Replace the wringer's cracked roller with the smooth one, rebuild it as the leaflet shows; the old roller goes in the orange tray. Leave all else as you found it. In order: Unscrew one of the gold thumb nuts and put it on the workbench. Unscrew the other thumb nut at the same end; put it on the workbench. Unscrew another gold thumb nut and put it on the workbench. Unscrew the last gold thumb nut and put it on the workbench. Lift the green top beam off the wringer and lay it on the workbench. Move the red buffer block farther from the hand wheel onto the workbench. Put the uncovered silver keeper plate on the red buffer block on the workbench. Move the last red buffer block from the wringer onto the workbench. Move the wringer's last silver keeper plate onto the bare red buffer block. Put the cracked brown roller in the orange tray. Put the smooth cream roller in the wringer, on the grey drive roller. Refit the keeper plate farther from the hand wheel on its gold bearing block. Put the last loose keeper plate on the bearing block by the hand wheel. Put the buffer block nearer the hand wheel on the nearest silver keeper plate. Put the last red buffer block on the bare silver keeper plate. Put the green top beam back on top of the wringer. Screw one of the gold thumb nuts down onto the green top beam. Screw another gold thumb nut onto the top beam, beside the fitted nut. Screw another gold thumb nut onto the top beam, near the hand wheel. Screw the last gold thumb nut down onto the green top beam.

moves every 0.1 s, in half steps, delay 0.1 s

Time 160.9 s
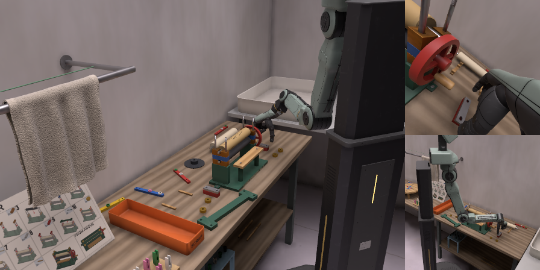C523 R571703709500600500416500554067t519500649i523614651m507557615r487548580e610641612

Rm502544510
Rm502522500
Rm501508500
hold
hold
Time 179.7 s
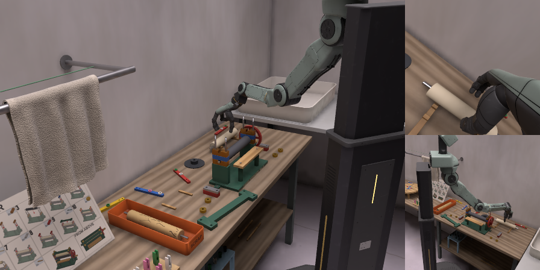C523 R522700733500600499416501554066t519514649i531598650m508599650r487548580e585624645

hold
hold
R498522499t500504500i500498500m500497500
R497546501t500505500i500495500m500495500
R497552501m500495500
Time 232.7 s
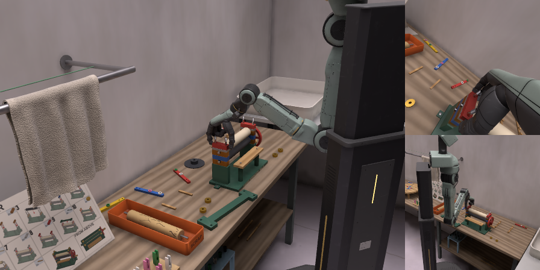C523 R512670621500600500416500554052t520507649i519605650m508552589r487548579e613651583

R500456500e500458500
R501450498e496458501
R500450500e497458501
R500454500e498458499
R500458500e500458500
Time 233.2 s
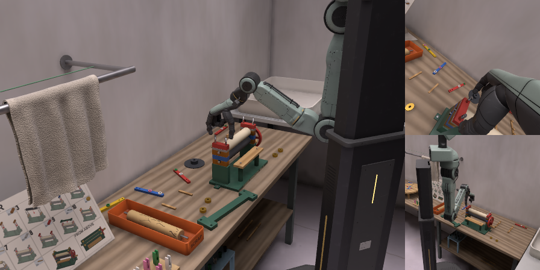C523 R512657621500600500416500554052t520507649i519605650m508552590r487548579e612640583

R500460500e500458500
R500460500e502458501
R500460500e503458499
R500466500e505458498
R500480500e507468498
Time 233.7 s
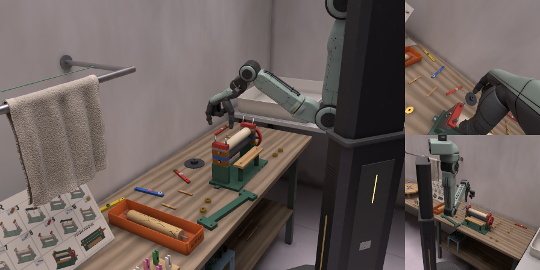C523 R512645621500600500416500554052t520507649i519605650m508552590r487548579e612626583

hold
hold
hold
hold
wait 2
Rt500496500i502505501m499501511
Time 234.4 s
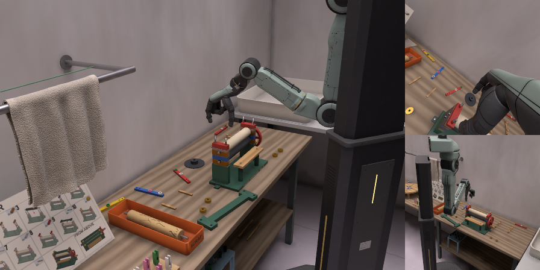C523 R512645621500600500416500554052t520507649i519605650m508552590r487548579e613624583

Rt500489500i506512501m498512535
Rt500483500i507517500m499545554
Rt500485499i508512499m501561545
Rt500491498i506507498m502551521
Rt500497499i503503500m502532503
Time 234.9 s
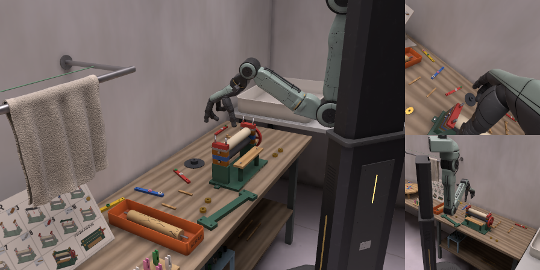C523 R512645621500600500416500554099t519490648i527623650m506594647r487548579e613624583

hold
hold
R505502461500502500500t500504501i500493501m500496499
R508508422500504500500t500508501i500489501m500491499
R510516404500504500500t500510501i500488501m500489500
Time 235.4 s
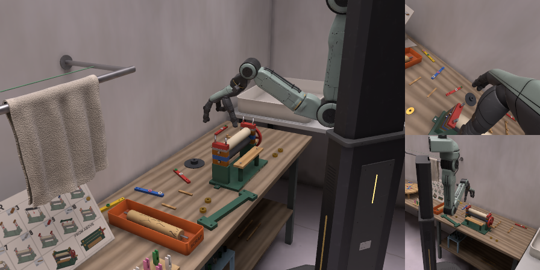C523 R512645616500600500416500554112t519490648i530620650m508622650r487548579e616624582

R509524400500504500500t500510500i501490500m500489500
R509538400500506500500t500510500i500490500m500489500
R508554403498506499500t500510500i500490500m500489500
R507570407498506499500t500511500i500490500m500490500
R506590415497508501500t500511500i500490500m500490500
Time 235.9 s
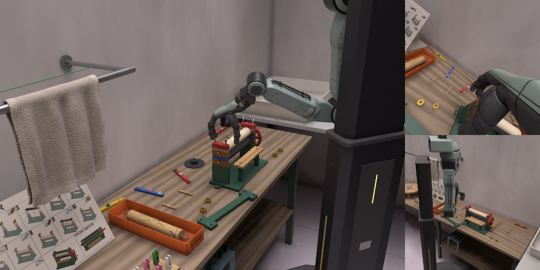C523 R515654591500600501419500559081t519505649i530604650m508605650r487548579e623624583

R507610426497508501500t500511500i500495500m500495500
R508622441498508499500t500503500i500495500m500495500
R504628457498510499500t500502500m500496500
R502630471497508501500t500499500i500499500m500500501
R502626482497506501500t500505500i500498500m500499500r500500499
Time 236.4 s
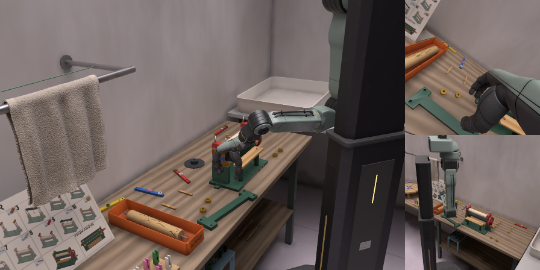C523 R517687572500600501425499566058t520517649i531593650m508594650r487548579e622624586

R501610490498506499500t500502500i500499500m500498500r500500501
R501588496t500502500i500498500
R500550500497502501500i500501500m500499500r500500501
Ri500501500
hold
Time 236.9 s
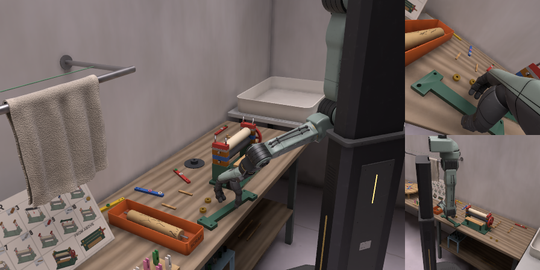C523 R517710570500600500427500568054t520519649i531592650m508593650r487548580e617624584

hold
R500514500t500502500i500498500m500498500
R500528500t500505500i500495500m500495500
R500528500t500505500i500495500
R500520500i500499500m500499500r500500499
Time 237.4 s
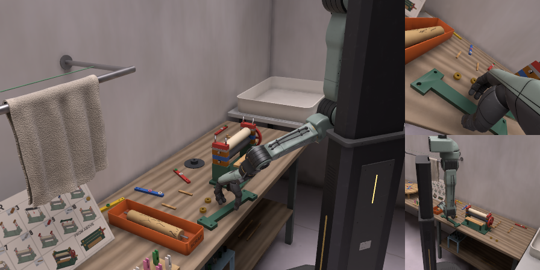C523 R517713570500600500427500568050t520522649i531591650m508590650r487548580e616624583

R500512500t500507499i500497499m500497499r500500497
Rt500500499i500499500m500499500r499500500
Rt500503500i500497500m500498500r500501500
Rt500498500i500500501m500501500r500500502
Ri500499500m500499500
Rt500502500i500496500m500496500
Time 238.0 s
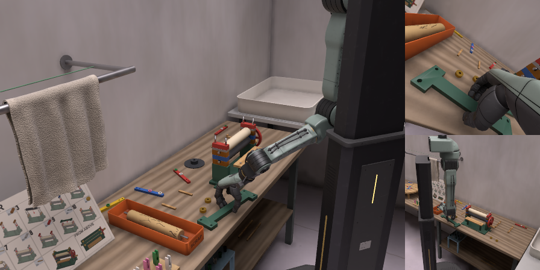C523 R517716570500600500427500568041t520526648i531586650m508587649r486548580e615624583

Rt500507501i500493500m500492501
Rt500510500i500490500m500490500
Rt500510500i500495500m500495500
Rt500509498i499495499m500495498r500500499
Rt503531489i498485495m499486494r500500497
Rt506549476i497475490m499476488r500500496
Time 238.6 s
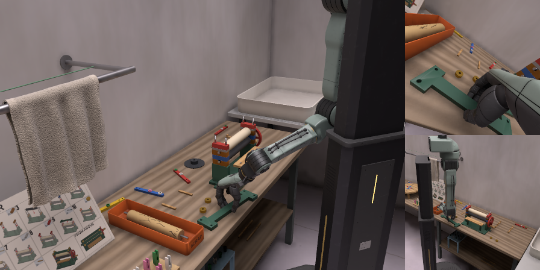C523 R517716570500600500427500568028t520532649i531579651m508580650r486548580e615624583

R500498500t507553471i497472488m499473486r500500496
R500486500t507554471i496469488m498471486r500500496
R500474500r500500497
R498458499i493471488m493470485r500501497
R498450499t509552473i494475490m492472487r500501497
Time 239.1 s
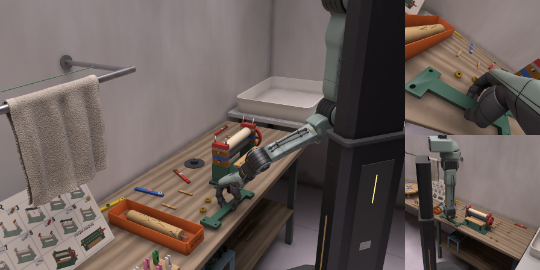C523 R517714570500600500427500568024t518534649i533576650m515579650r486548574e616624583

R500460500t510547477i496477491m494474488r500501497
Rt510545479i498477491m495476489r500501497
Rt510543481i496479492m493476489r500501497
Rt509542482i497479492m497478490r500501498
Rr500502499
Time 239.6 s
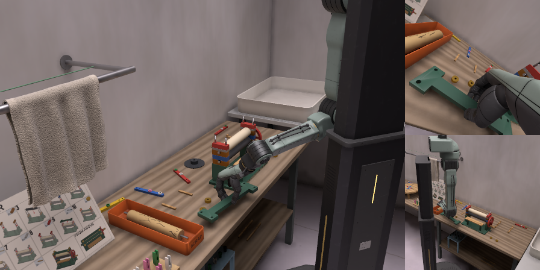C523 R517707570500600500427500568025t520534649i530578650m509578650r486550569e618624584

Rt505543481i498477492
R500478500t504545479i498476491m498479490
R500446500t504546478i498475490m498478489
R501414504500498500500
R502390511500494500500t505548477i496474490m499477489
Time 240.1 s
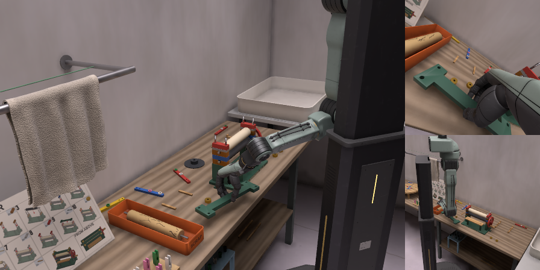C523 R517702570500600500427500568025t522534649i531579650m507577650r486552568e620624585

R505378523501494498500t505549476
R507376534501494498500
R509382548500492500500t504550475i498472490m501477489
R510390563500492500500t504551474i498472489
R512402576502492501500
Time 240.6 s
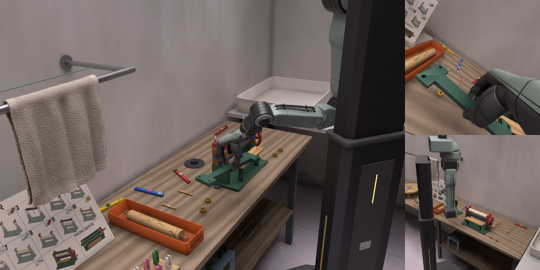C523 R518670577500600499423500564025t522534649i530579650m507577650r486552568e626623586

R515420586502492501500t504549476i496474490
R516438588501492498500t504547478i496475491m497477489
R514454587501494498500t503545479i496476491
R513464585502494501500t503545480m498478490
R513472585502494501500
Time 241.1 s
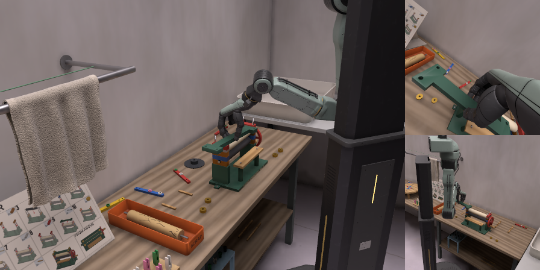C523 R522651600500600499418501558025t522534649i530578650m507577650r486552568e629623582

R515480586502494501500
R515486586502496501500
R515490586502496501500
R515494590503494499500
R517496593
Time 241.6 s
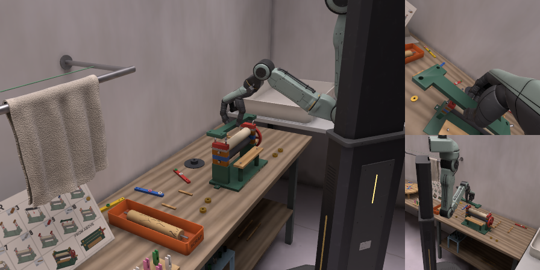C523 R526646626500600499415500553025t521534649i530578650m508578650r486552568e622624578

R517496593502496501500
R515496590502496501500
R512506570
R507518541
R503532516500498500500
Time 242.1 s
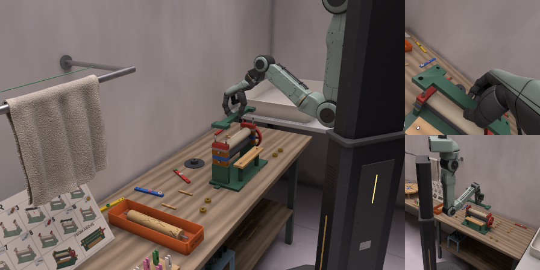C523 R530648649500600500413500550025t521534649i530578650m508578650r486552568e614624583

R502542501t502545479
R501532496
hold
hold
hold
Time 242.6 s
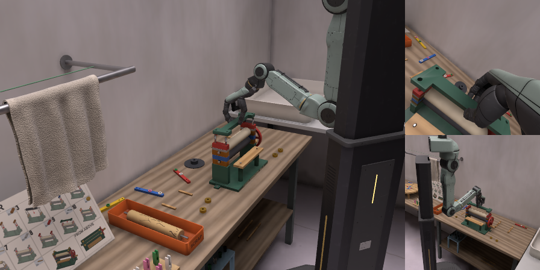C523 R530655650500600499413500549025t520534649i530578650m508578650r486552568e616624581

R501498498504506499500
R501498498507508498500
R501500498504506499500
R500500500
R502500501
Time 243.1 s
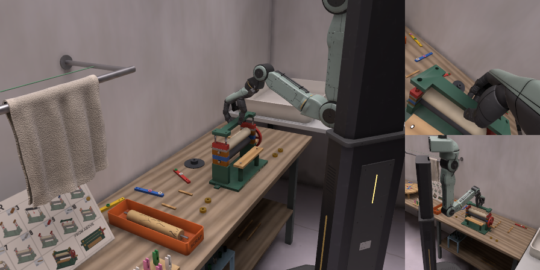C523 R530656650500600503415499553025t520534649i530578650m508578650r486552568e617624580

hold
hold
hold
hold
R500498500
R500502500
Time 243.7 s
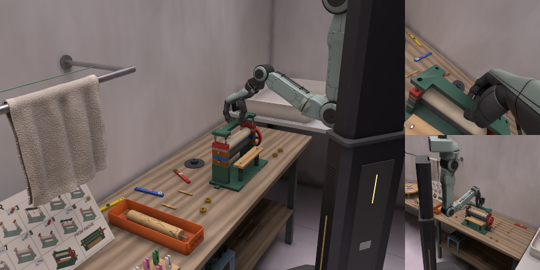C523 R530656650500600503415499553025t520534649i530578650m508578650r486552568e618624580

R503504499
R503502497
R500500500
R497500501
R497500501
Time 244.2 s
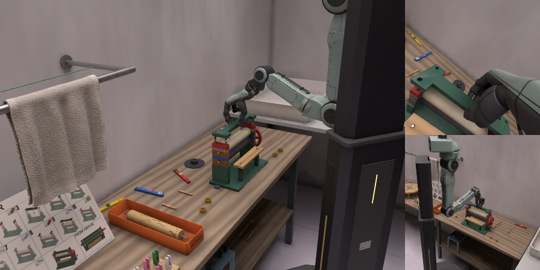C523 R530657650500600503415499553025t520534649i530578650m508578650r486552568e618624579

R500500500
hold
R503498499
hold
hold
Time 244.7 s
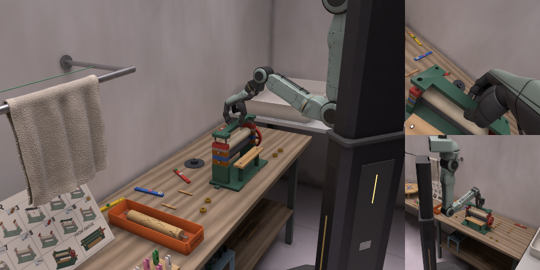C523 R530658650500600503415499553025t520534649i530578650m508578650r486552568e618624579

R500514500
R500528500t502544480
R501522498
hold
hold
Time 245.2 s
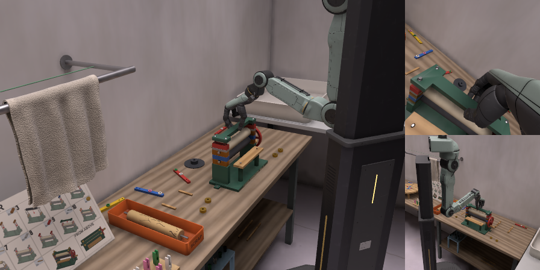C523 R530663650500600503415499553025t520534649i530578650m508578650r486552568e619624578

hold
hold
R500506500
R500514500
R501512498
R500504500
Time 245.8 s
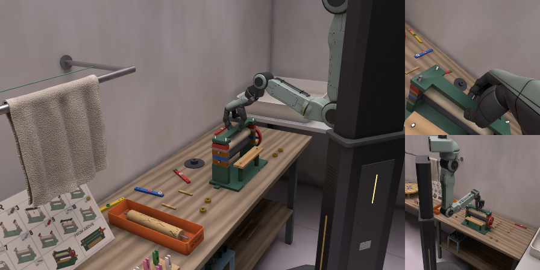C523 R530665650500600503415499553025t520534649i530578650m508578650r486552568e619624578

R500500500
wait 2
R500500500t500524493i499488497m500488496
Rt501500500i500499500m500499500
Rt500499500i500501500m500501500
R501500498500500500500
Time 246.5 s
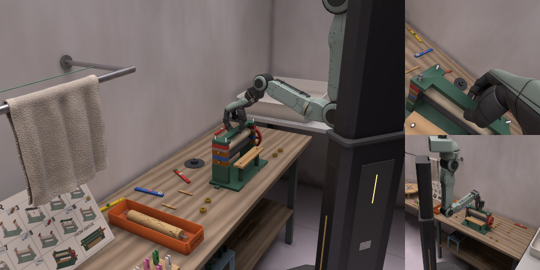C523 R530666650500600503415499553028t520532649i531579651m508579651r486552568e619624578

Ri500501500m500501500
Rt500500499i500501500
Rt500496499i500505499m500505499r500500501
Rt500493499i500507499m500508499r500498505
Rt500496500i500505500m500505499r500499506
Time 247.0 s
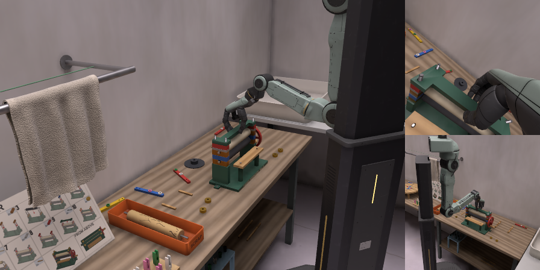C523 R530666650500600503415499553035t520529648i531583650m508583650r486552568e619624578

Rt500499500i500501500m500501500r500499506
R502494501t500502500i500498500m500498500r500499506
R502480501r500498505
R500466500r500498504
R498456499r500499502
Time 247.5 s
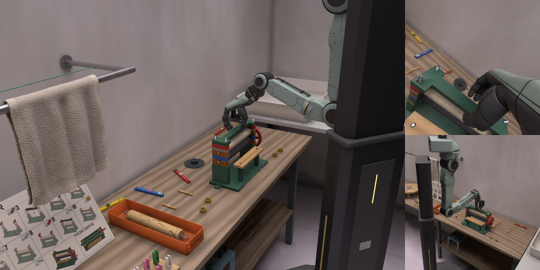C523 R530662650500600503415498553038t520527648i531585650m508585650r486549579e619624578

R500464500
R500482500
hold
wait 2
Rt499496502i499506502m500495498
Rt499484503i496519503m499480484
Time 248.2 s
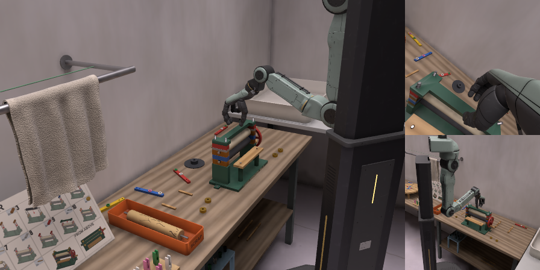C523 R530657649500600503415499553038t520527648i531585650m508585650r486548580e618624579

Rt500471501i495531500m499470463
Rt500468498i493531497m500475454
Rt501476497i493520496m501492465
Rt500488497m501498483
Rm500499493
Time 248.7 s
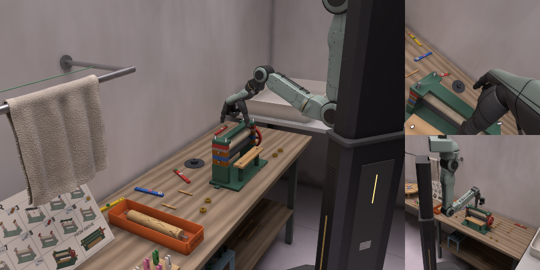C523 R530657649500600503415499553081t520489648i521625649m508553597r487548580e618624579

Ri499500500m500499494
R498500495t500506501i499498500
R483500469500494500500t500509501i499495501
R466502440500488500500t500511501i500493501
R452506412500482500500t500511500i500491501
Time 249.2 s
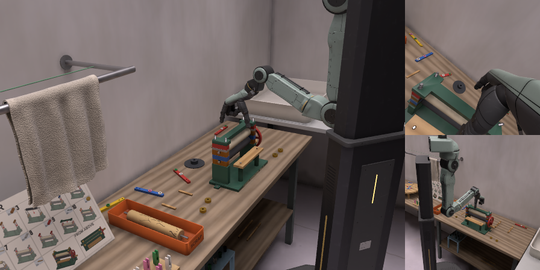C523 R528657645500600503414499550073t519495648i519621649m508552590r486548580e619624579

R446512394498478499500t500511500i500490501
R442520387497472501500t500510500i500490500
R441528389497470501500t500510500i500490500
R442538391497468501500t500511500i500490500
R443550396496466501500t500511500i500490500
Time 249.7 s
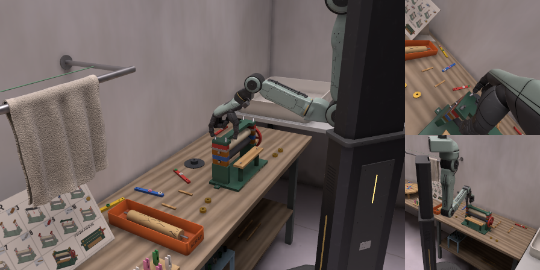C523 R512662616500600503404499529048t519512649i520604650m508552590r486548580e621624581

R447564401496466501500t500508500i500490500
R453576410496466501500t500502500i500495500
R459592422497468501500t500502500i500495500
R467606436497470501500t500501500i500497500
R476612454497472501500t500505499i500493499m500500497r500500498
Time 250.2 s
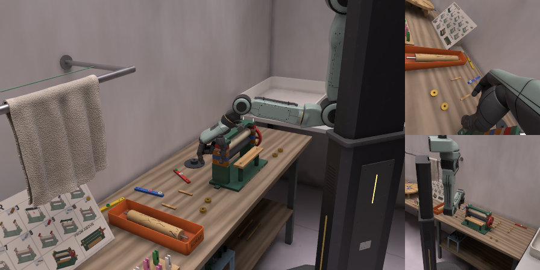C523 R501680593501600502400501501034t519520649i520594650m508552590r486548580e615624583

R483614471497474501500t500501500i500498500m500501500r500500501
R491604484497480501500r500500501
R496584492497486501500r500500501
R501550498m500500501
hold
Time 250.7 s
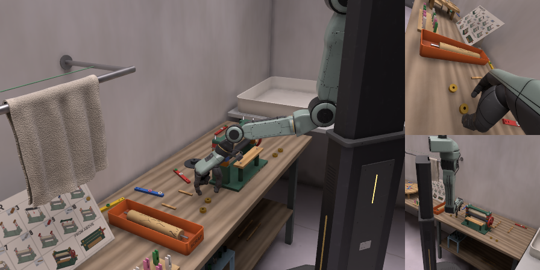C523 R496710585501600500402501479031t519522649i520591650m508553589r486548580e604624584

R501502503499500502500
hold
R500500500
R500502500t500501500i500498500
R500512500t500505500i500495500
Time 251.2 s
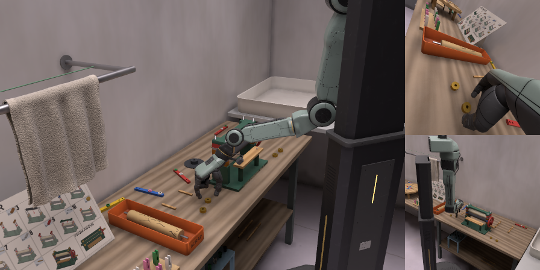C523 R496710585500600500402500479030t519522649i520591650m508552590r486548580e605624584

R501522498t500502500i500498500
R501524498t500506499i500494499m500500498r500500498
R500520500t500501500i500498500m501500500r500500499
R500512500t500501500i500498500m500500501
Rt500504499i500495499m500500499r500500499
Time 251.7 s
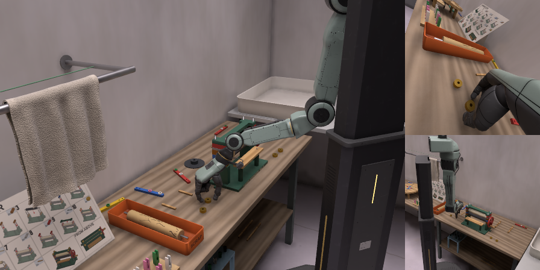C523 R497716585500600500402500479023t519527648i520585650m508552589r487548579e603624585

Rt500499500i499500500m499500500r500500501
Rt500499500
Rt500499501i500501501m500500501
Rt500504500i500496500
Rt500507500i501492500
Rt500510500i501494500
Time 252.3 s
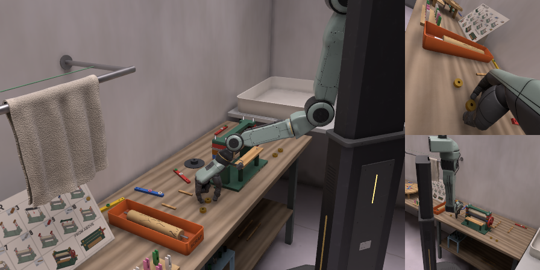C523 R497716585500600500402500479019t519529648i520582650m508552589r487548580e603624585

Rt500503500i501495500
Rt500503500i500495500
Rt500501499i500496499
Rt501508498i501492498m500500498r500500497
Rt501514496i502488496m500500496r500500496
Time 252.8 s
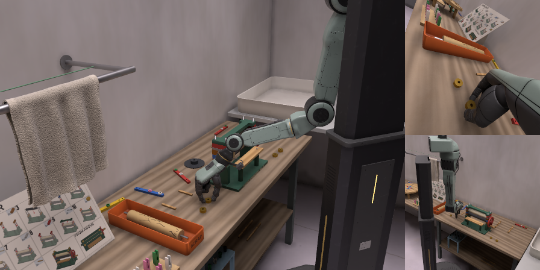C523 R497716585500600500402500479010t519535648i521576650m508552589r487548579e603624584

Rt501515496i502487496
R500496500t501515496i502486496m500500496r500500497
R499470502500496500500m500500496r500500497
R499436502500490500500m500500496r500500497
R501404504500482500500m500500496r500501497
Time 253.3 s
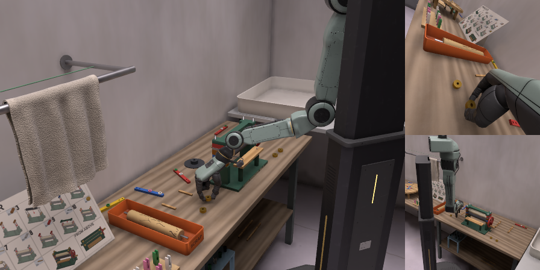C523 R496711585500600500403500476009t519536648i521575650m508552583r487548574e604624584

R504384508500474500500m500500496r500501497
R504376514500468500500
R504376520501464498500m500501497r500501497
R506380532499462497500
R510384544499460497500
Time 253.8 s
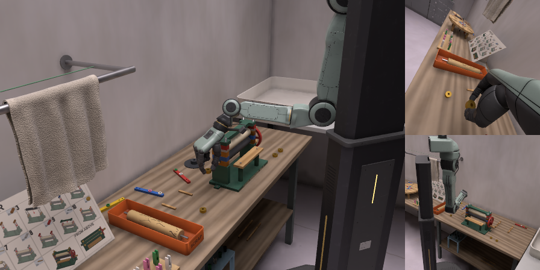C523 R498680589499600501413500451009t519536648i521576650m508553577r486550569e606624585

R516394563499460497500m500501499r500502499
R521408581499460497500
R525438600501464498500
R527466613501468498500
R525486604499474497500
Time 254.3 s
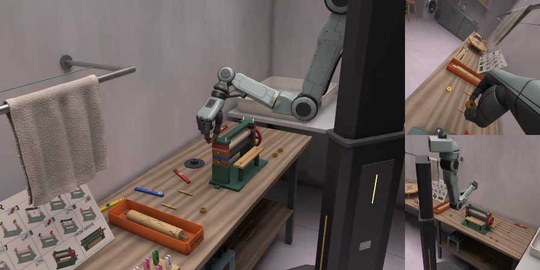C523 R504656613499600500437499422010t519536648i521576650m508554576r486552568e591620597

R522496584499482497500
R513500549501490496500
hold
R500498500
hold
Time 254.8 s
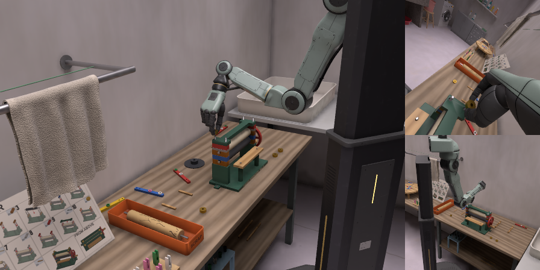C523 R507656624500600500445500417010t519536648i521576650m508554576r486552568e586618603

hold
R502502501
hold
R501504498
R501504498
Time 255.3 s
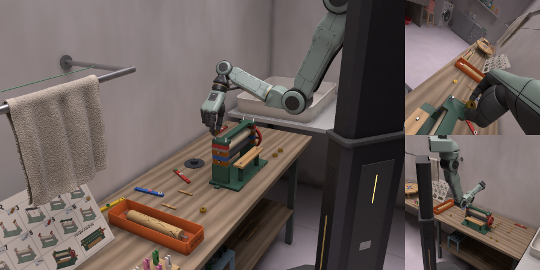C523 R507656624500600500444500417010t519536648i521576650m508554576r486552568e587618603

R502506501
R501506503
R500504500
R499502497
R499504497
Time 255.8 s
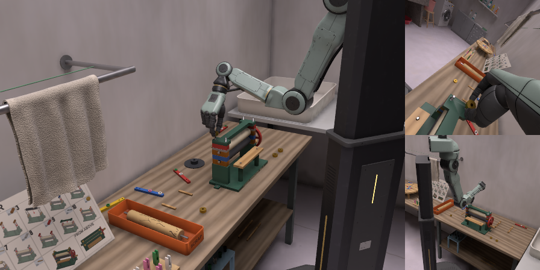C523 R507657624500600500444500417010t519536648i521576650m508554576r486552568e587618603

R500506500
hold
Rt503514497
hold
hold
